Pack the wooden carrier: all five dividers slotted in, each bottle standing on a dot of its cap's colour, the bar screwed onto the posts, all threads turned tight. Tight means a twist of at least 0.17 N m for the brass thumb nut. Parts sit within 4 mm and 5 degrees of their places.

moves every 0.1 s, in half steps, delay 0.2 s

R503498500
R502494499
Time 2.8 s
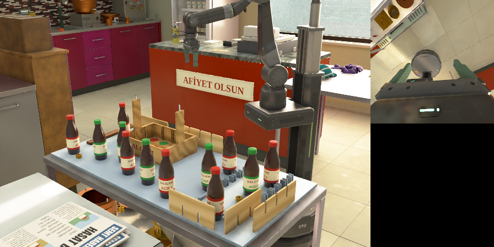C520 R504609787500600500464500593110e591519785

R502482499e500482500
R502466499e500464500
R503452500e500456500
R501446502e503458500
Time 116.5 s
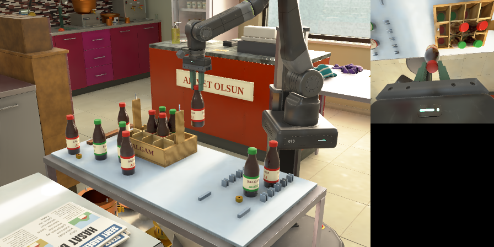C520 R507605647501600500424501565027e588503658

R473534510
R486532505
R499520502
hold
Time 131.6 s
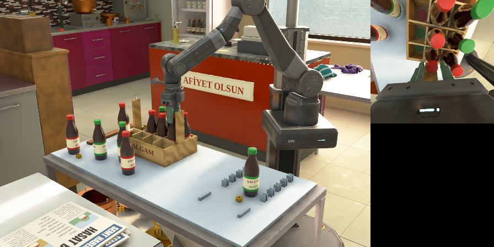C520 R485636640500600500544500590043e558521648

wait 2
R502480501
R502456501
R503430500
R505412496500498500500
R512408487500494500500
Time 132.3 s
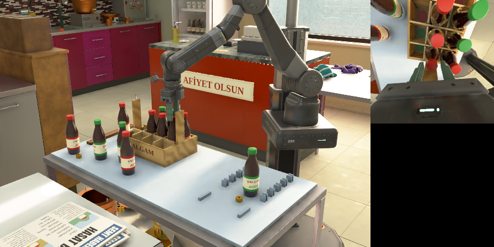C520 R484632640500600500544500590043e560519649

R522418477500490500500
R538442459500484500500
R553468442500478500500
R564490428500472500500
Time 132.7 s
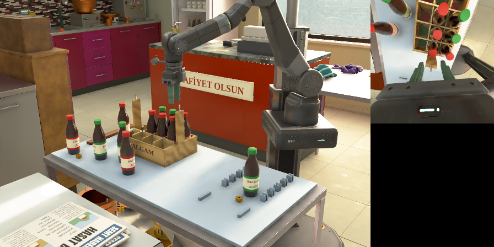C520 R487613637500600500540500592043e569512650

R570504422500470500500
R572510419500468500500
R572510419500468500500
R574510420498468499500
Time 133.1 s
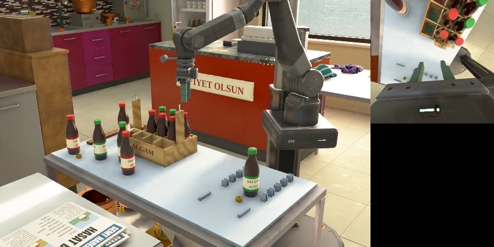C520 R500610622499600500521500598043e579508647

R574510420498468499500
R572510419500468500500
R572510419500468500500
R574510420498468499500
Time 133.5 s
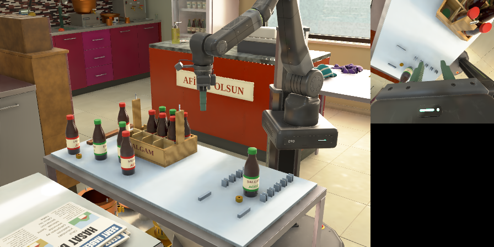C520 R515612604499600500497500600043e587506641

R573510422498468499500
R573510422500468500500
R572510419500468500500
R572512419498468499500
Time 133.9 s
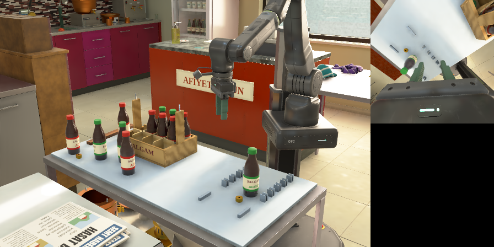C520 R531615587500600500472500596043e593506635

R569516424498470499500
R559530437500474500500
R546542452500480500500
R527546473498488499500
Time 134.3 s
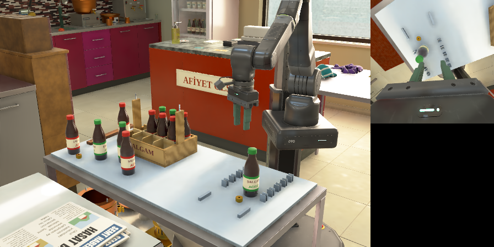C520 R547618569500600500450500587043e598508627

R513540490
R506522499
hold
R500498503500500500500
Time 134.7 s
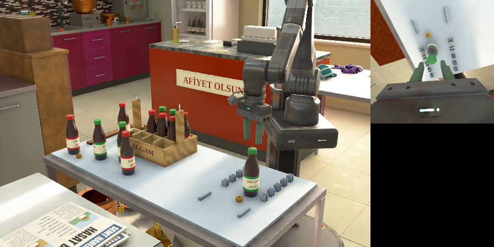C520 R553628561500600500442500581043e599512619

R500498503
R502500501
R503510502
R503520502
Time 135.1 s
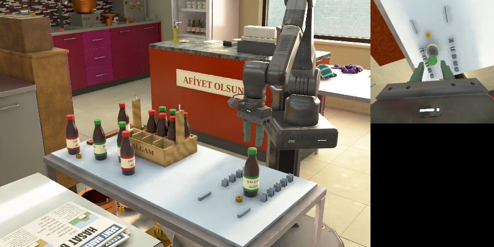C520 R553629561500600500442500581043e598513619

R502528501
R500530503
R500530503
R500524503
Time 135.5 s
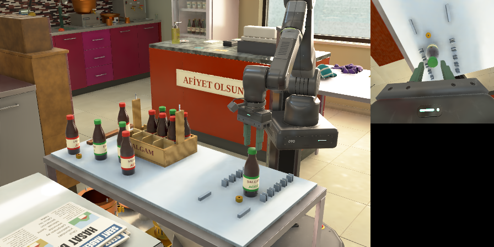C520 R553633561500600500442500581043e597514616

R502512501
hold
hold
hold
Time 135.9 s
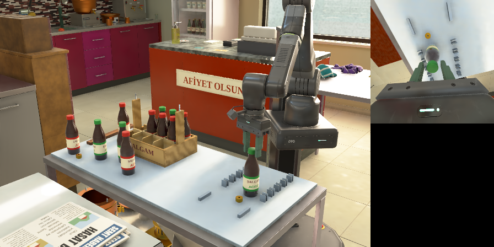C520 R553638561500600500442500581043e596516614

hold
R502498504
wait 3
R500498503500500500460
R500498503500500500460
R502498501500500500460
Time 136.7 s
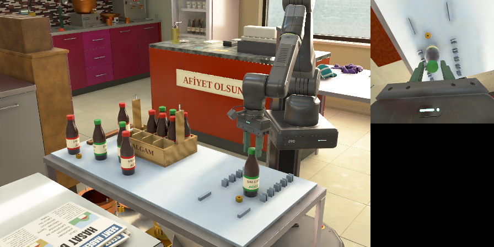C520 R553638561500600500442500581043e596516614

R503498502500500500465
hold
hold
hold
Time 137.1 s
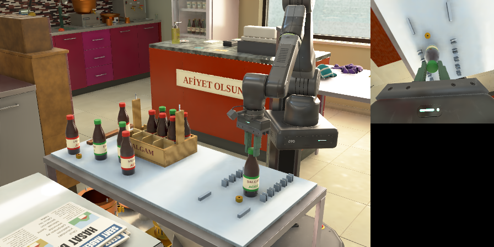C520 R553638561500600500442500581027e596516614

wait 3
R502482501
R502464501500500500500
R500440503
R502420504
R503406502
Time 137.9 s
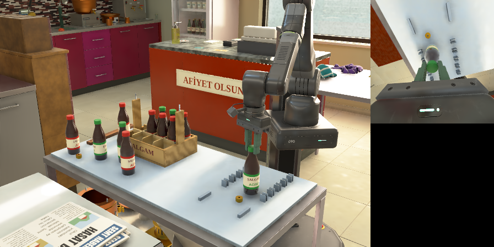C520 R553635561500600501442500581027e597515616

R502400501
R502400501
R502400501
R502400501
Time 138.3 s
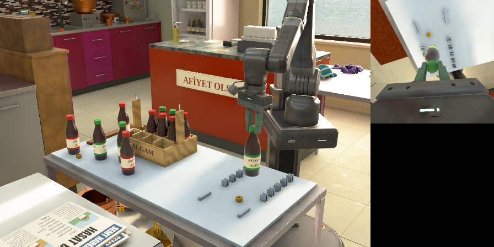C520 R553616562500600501441499581027e601509624

R502402501
R502408501
R503416502
R502434504
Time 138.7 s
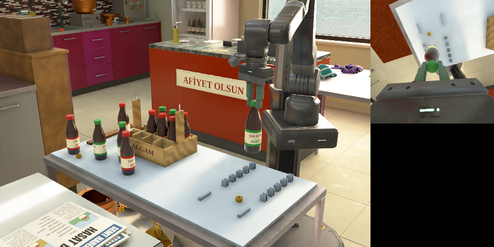C520 R553594561500600501442499581027e605505632

R500454503
R502478501
hold
hold
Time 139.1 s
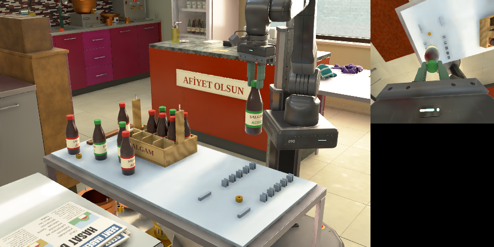C520 R553580562500600501442500581027e606503635

hold
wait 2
B498498500
B494494500
B487487500
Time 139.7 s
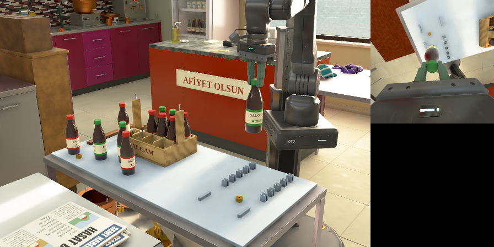C520 R553579562500600500442500581027e606503636

B480480500
B474473499
B469468499
B464463499
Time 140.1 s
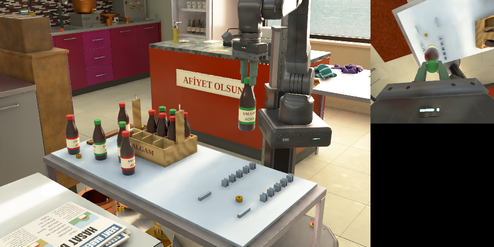C520 R547579568500600501442499581027e601503641

B460459500
B457456499
B455453499
B453452499
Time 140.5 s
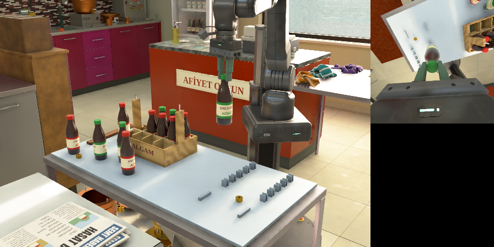C520 R528579583500600500442499581027e584503655

B452451499
B453452499
B454453499
B457456499
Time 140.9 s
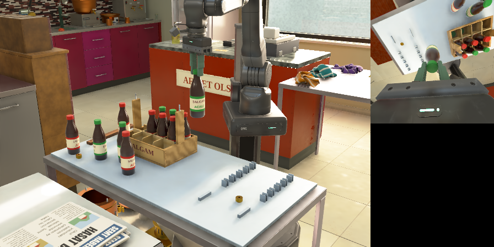C520 R505579603500600500442500581027e562503674

B460459499
B465464500
B469469500
B475474500
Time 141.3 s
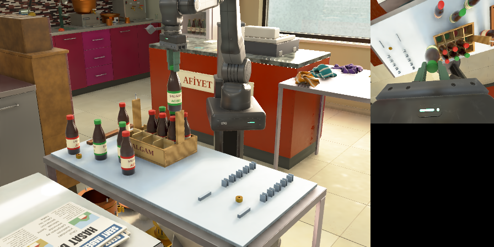C520 R485579621500600500442500582027e541503693

B481480499
B487487499
B494494500
hold
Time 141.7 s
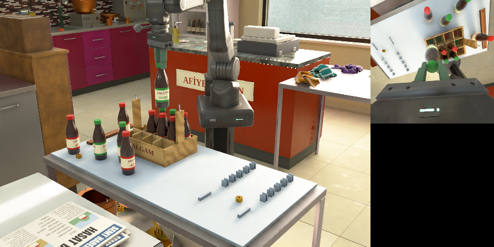C520 R474579631500600500442500582027e529503704

hold
hold
hold
hold
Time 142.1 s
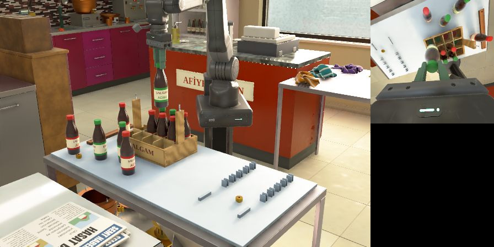C520 R474579631500600501442499582027e527503705

hold
R503496500
R504500495500502500500
R505528494
R505558494500502500500
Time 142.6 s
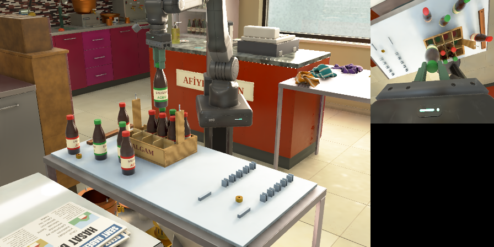C520 R473579631500600500442500582027e527503705

R504580495
R504590495500502500500
R505592496
R504582498
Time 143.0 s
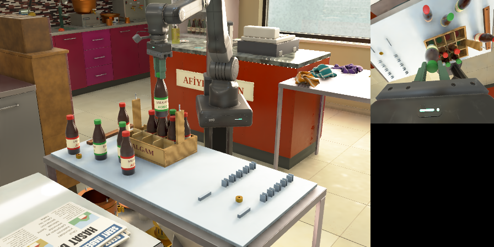C520 R474591629500600500443500582027e526505701

R503562500
R503540502
R503518502
hold
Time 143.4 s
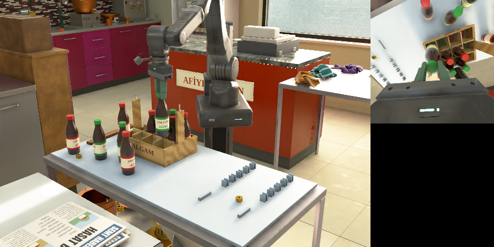C520 R474609628500600501444499583027e523508694

hold
hold
R502508501
R502518501497502500500
R502522501
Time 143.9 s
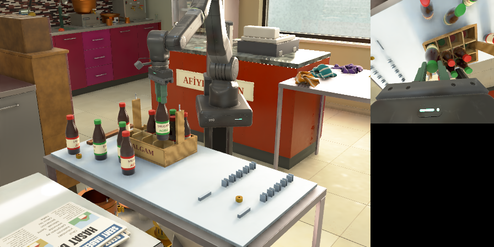C520 R474612628500600501444499583027e522509693

R502524504500500500500
R502532504
R502540501
R502548501
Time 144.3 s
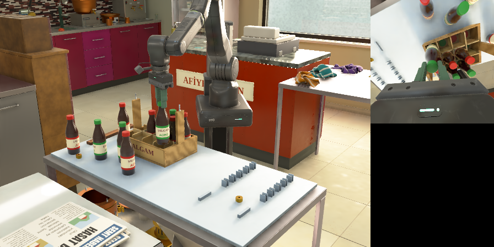C520 R474618628500600500445500583027e521510691

R503552502
R502548504
R500540503
R500528503
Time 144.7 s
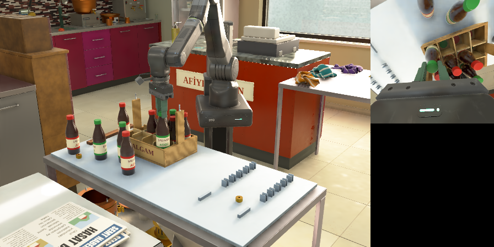C520 R474628628500600500444500583027e519513686

R503520502500500500516
R503508502
hold
hold
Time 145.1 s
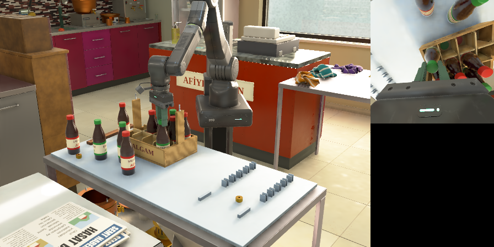C520 R474636628500600500444500583027e517516683

hold
hold
R502480501
R500456503
R496432502
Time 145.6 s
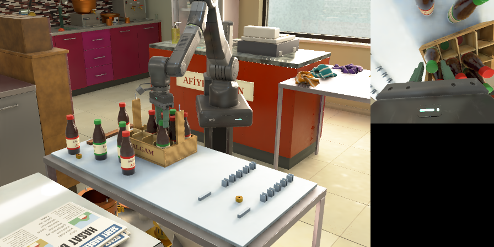C520 R474636628500600500444500583043e517516683

R488420503
R469430505
R446452506500498500500
R421476507
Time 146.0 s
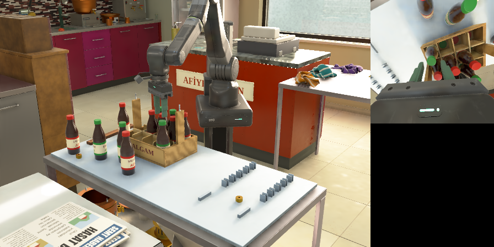C520 R473623628500600500444500583043e519512689

R401494507500498500500
R393504509500498500500
R397510509500496500500
R415526508
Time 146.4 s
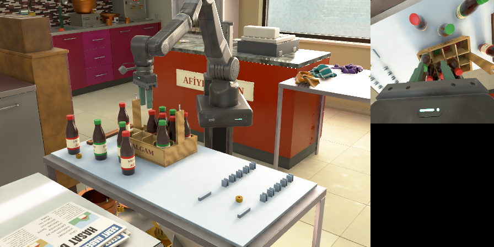C520 R456617629500600500443500582043e512514689

R436540506
R462544505
R482538504
R496522502
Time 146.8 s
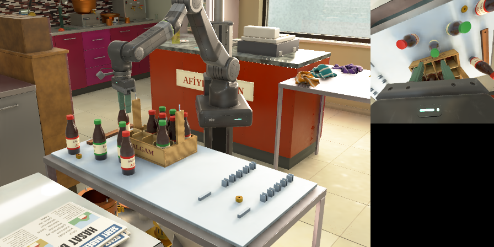C520 R437623630501600500442501581043e500523684

hold
hold
hold
R502498501
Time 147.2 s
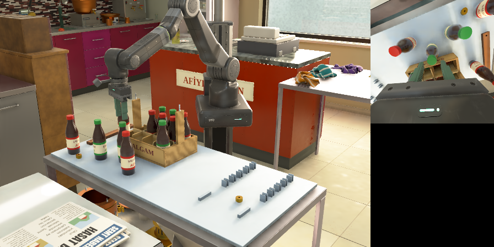C520 R434628631501600500442500581043e497525682

R502500501
R502510501499498502500
R502520501
R502528501
R500532500
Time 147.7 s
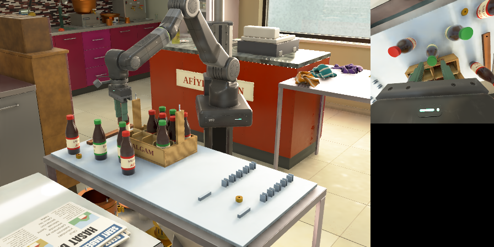C520 R434630630500600500441500581043e497526682

R502530501
R503524502
R502510501
hold
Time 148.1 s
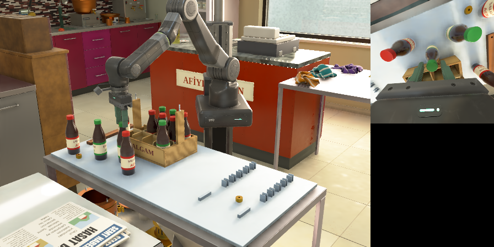C520 R434637630500600500441500581043e495528680

R500498503
hold
R503498502502500501460
R503498502502500501460
R503498502500500500460
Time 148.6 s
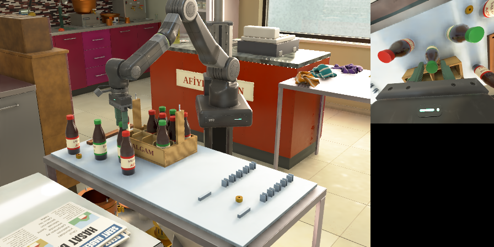C520 R434638630500600500441500581043e495529679

hold
R502498501500500500467
R502498501
R502496501
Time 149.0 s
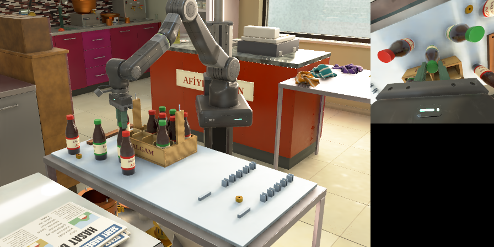C520 R434638630500600500441500581028e495529679

R502482501
R503460502
R506432505
R513412507499504502500
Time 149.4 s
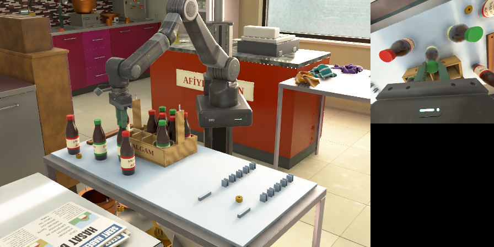C520 R434636630500600501441499581028e495529679

R521402508500508500500
R532402511500510500500
R548414515500514500500
R566428521500518500500
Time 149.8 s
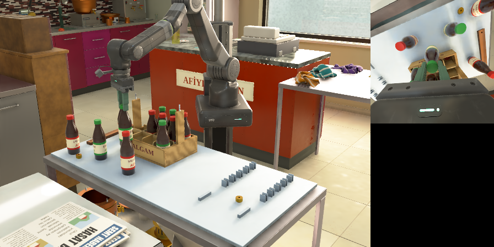C520 R437617631500600501444499583028e501521685

R581450524500524500500
R584474527500526500500
R572504523500522500500
R553526516500516500500
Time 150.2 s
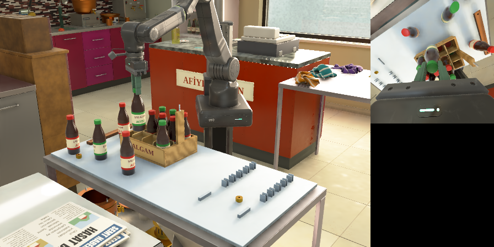C520 R452604636499600500458499591028e512511694

R530536510
R515534506500504500500
R508520503
hold
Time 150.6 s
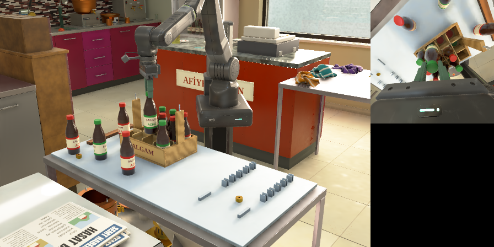C520 R462610638499600501467499594028e518508698

hold
hold
R502506504
R502518504498500499500
R503524502
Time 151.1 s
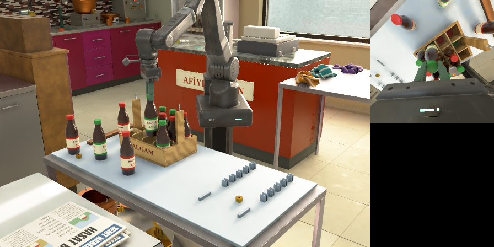C520 R462612638499600500468499595028e518508697

R502524501
R503532502
R503542502
R502548501
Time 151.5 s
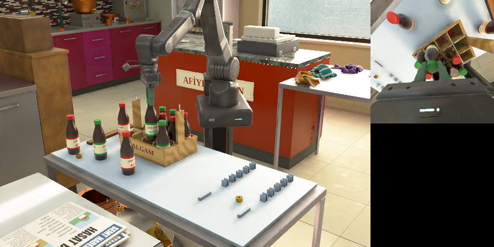C520 R462618638500600500468500595028e517509696

R502552501
R502548504
R503540502
R503526502
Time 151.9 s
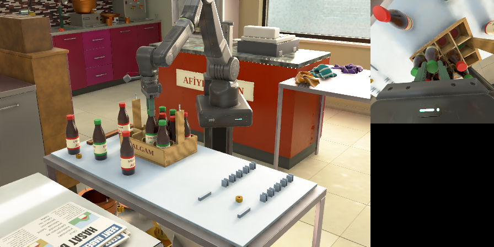C520 R462630638500600500468500595028e514513691

R503518502500500500515
R500508503
hold
R502500501
